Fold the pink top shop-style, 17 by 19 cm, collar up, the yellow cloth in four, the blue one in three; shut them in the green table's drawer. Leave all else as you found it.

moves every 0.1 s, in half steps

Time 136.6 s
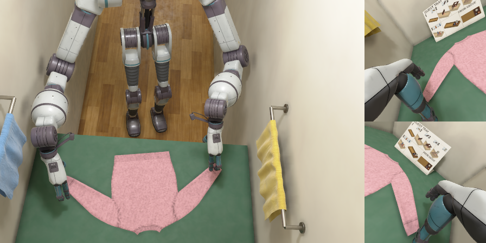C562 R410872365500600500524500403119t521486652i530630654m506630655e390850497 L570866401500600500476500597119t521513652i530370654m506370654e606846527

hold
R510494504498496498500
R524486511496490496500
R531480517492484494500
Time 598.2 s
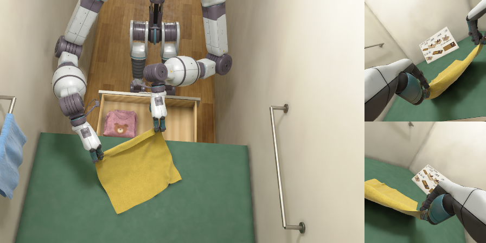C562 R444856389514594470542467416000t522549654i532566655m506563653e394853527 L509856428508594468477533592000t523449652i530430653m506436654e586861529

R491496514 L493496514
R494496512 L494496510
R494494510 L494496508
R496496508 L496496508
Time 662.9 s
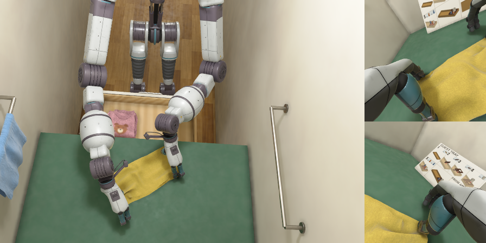C562 R473890337507598484542483411050t522523653i530593655m506593655e431837478 L527890396496600505449494586113t522509653i530375654m506375654e577855511

R496506488 L500502496t500501500
R496506488 L500502494
R496506488 L498500494
R496506488 L498500494
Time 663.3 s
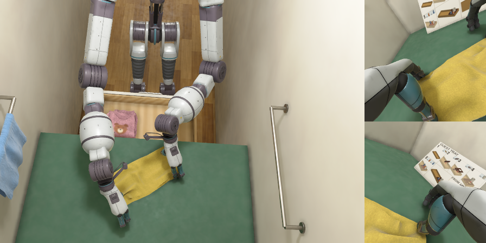C562 R473890335507599485541483411052t523521653i530593655m506593655e432835476 L527890395496600505449494586114t522509653i530375654m506375654e577855511

R494506488 L498500494
R494506488t498503501 L500500494
R495506486 L500500494
R495506486t497503500
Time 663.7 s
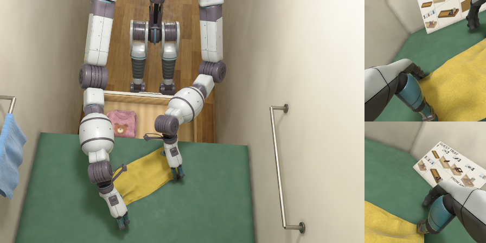C562 R472890333507599485541483411051t523521654i530593655m506593655e433832474 L527890394496600505449494586114t522509653i530375654m506375654e577855510

R494506488 L498502494e508494490
R494506488t496503499 L498502494e515490487
Le510492490
R498506496t498502500
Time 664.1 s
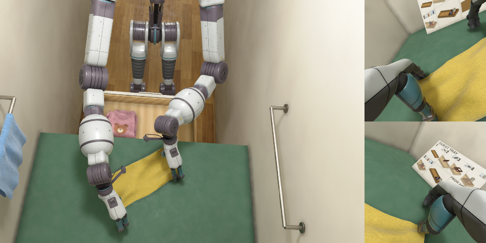C562 R472891331507599485541483411050t521523653i530593655m506593655e434831472 L526890393496600505449494586114t522509653i530375654m506375654e578853508

hold
Rt499502500
Rt499503500i500499500m500499500 Li500501500m500501500
R500492498t500502500i500498500m500498500 L500490498t500497500i500505500m500505500
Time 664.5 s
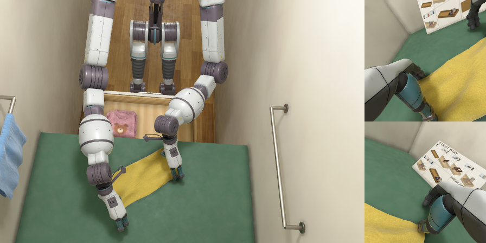C562 R472890331507599484541483411049t521524653i530593655m506593655e434831472 L526890393496600505449494586114t522509653i530375654m506375654e579853508

R500474498 L500474498t500493500i500508500m500508500
R500464500 L500464498t500490500i500510500m500510500
R500468504502502498500t501500500 L500466502t500490500i500510500m500511500
R503478514504506496500t501499500 L500474502500504500500t500490500i500510500m500511500
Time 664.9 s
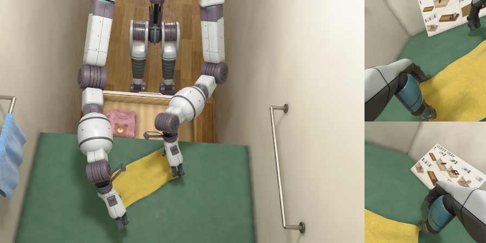C562 R472884332508599485540483410045t521526653i530591655m506591655e433831472 L526883393496600505449494586089t522498654i530388655m506388654e579852507

R507478522504508496500 L502478498500510502500t500489500i500511500m500511500
R515480537506508498500 L506476494498514504500t500489500i500511500m500511500
R520480551508508496500 L508476490498518504500t500490500i500511500m500511500
R527484563508510496500 L515476483496518504500t500491500i500511500m500511500
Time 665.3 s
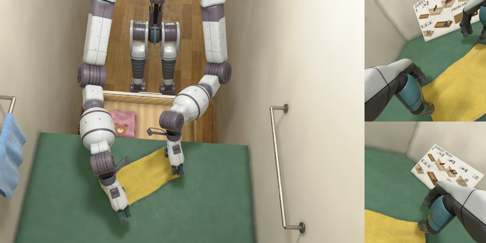C562 R475879341509599489534486407046t521525654i530591655m506591655e431836478 L528878391495600504460494591062t522485654i530402655m506402654e583851506

R531486571508510496500 L517476477496518504500t500491500i500505500m500505500
R537490570508510494500 L521476469498518506500t500492500i500505500m500505500
R539492564508512494500e502532538 L526478463498520506500t500498500i500503500m500502500
R544496558508514496500e491520528 L530482457496520506500t500501500i500501500m500500501e535474481
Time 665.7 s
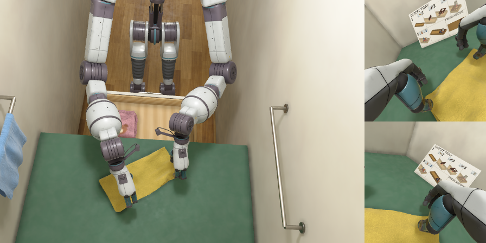C562 R482877354512599492526489404046t521525654i530591655m506591655e430845488 L531873386492600503472495596049t522477654i530408655m506408654e588847504

R546498552508516498500e499516522 L534482451496518504500t500499500i500501500m500501500
R546498546508516498500e515518521 L536484449496518504500t500495499i500503499
R550498544506516498500e508510512 L536488447496518506500t500499500i500501500m500501500
R550500540506516500500e500504506 L538492447496516506500t500499500i500499500
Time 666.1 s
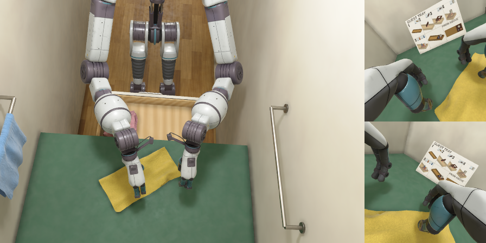C562 R494876366512599496512494401046t521525654i530591655m506591655e431849493 L540869373489599501487497599046t522476653i530410654m506408655e594841499

R547498536504516500500e494498498 L536492447496516504500
R547500534506514500500e502500498 L534498449498514504500t500499500i500499500
R545500530506512498500e508498496 L534498451498512504500
R545496526504512498500e506494490 L532496451496512504500
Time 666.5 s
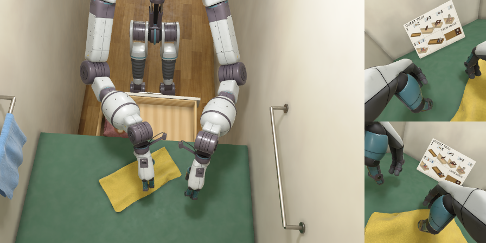C562 R502876372512599497503497400046t521525654i530591655m506591655e431849493 L546868363487599501497498600047t522476653i530408654m506408655e597835493

R541500524504512500500e510496492 L532498455496510502500
R539504522504510500500e512496490 L521502469498506502500
R541500520504510500500e507490486 L509500486
R527498513e501490486
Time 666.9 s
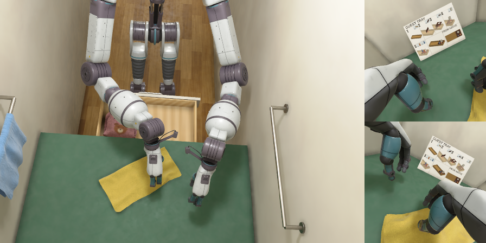C562 R512876377512599498493499400046t521525654i530591655m506591655e433847490 L551868356485599501502500600047t522476653i530408654m506408655e597831489

Re498496494
hold
hold
hold
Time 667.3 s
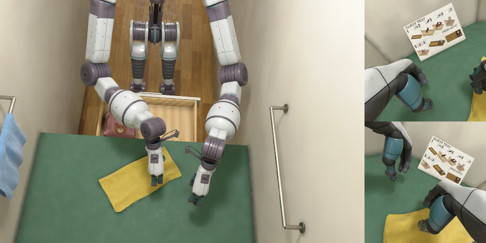C562 R513876378512599499493500400046t521525654i530591655m506591655e433847489 L551868357485599500502500600047t522476653i530408654m506408655e597832489

hold
hold
L500502500
hold
hold
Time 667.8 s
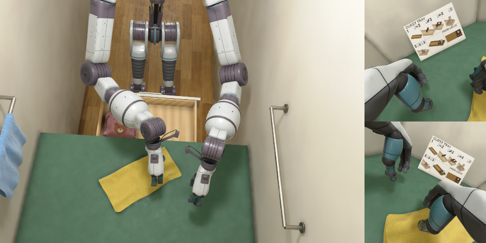C562 R513876378512599499493500400046t521525654i530591655m506591655e433847489 L551868357485599500502500600047t522476653i530408654m506408655e597832489

hold
B500500498
B500501489
B501502475
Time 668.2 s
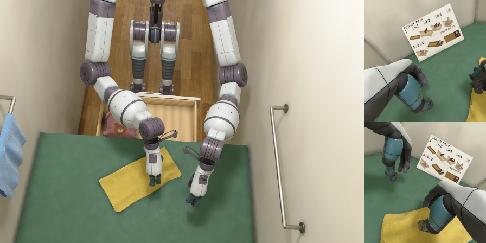C562 R509876378511599499491500400046t521525654i530591655m506591655e432847490 L547868356485599501504500600047t522476653i530408654m506408655e597832488

R498500500 B502502459
L498502500 B502503446
R496502500 B502504436
B503504431
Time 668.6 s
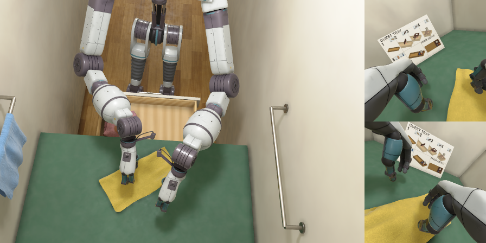C562 R478876378511599497474500403046t521525654i530591655m506591655e423847501 L512869350486599503521500598047t522476653i530408654m506408655e585832474

B503504430
B503504432
B502504438
B502503449
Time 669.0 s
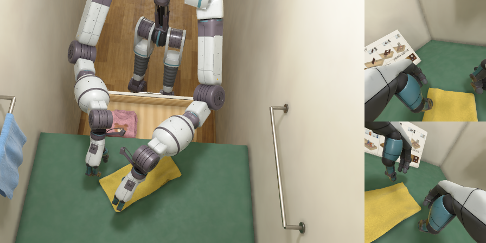C562 R443876385511599495456500410046t521525654i530591655m506591655e413847517 L471869351487599506540500592047t522476653i530408654m506408655e566832457

B501502462
B501502477
hold
hold
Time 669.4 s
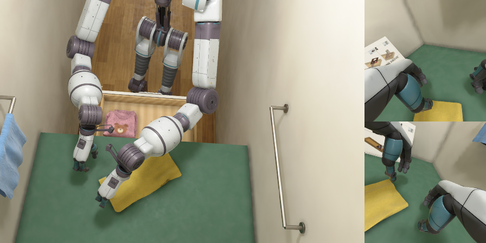C562 R434876389510599494451500413046t521525654i530591655m506591655e410847524 L459869353487599507545500589047t522476653i530408654m506408655e559832452

R508500494 L504504496500506500500 B500500500
R514498491498498500500 L504506494498514502500
R517500487 L506508494496518502500
R519502487498498500500 L508512494498520502500
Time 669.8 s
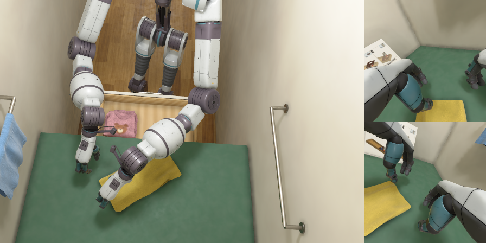C562 R437876387510599493451499413046t521525654i530591655m506591655e412847523 L460870352488599506554501584047t522476653i530408654m506408655e560831452

R521504485496498500500 L508516492498522502500
R523504485496498502500 L510516490498524504500
R523506485498498502500 L510520492498526504500
R523506481496498500500 L512520490498528502500
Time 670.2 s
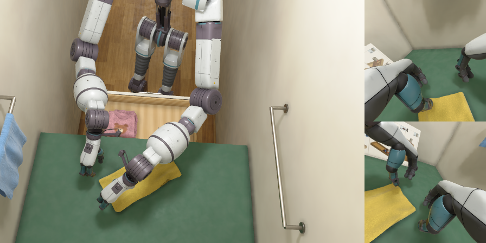C562 R442877383510599491453497412046t521525654i530591655m506591655e415847520 L462874350487599507569504572047t522476653i530408654m506408655e562829450

R523506481496498500500 L512520490496528502500
R523508481496498500500 L512520490496528504500
R523508479496502502500 L512520490498528504500
R521508479498506504500 L510518490498528504500
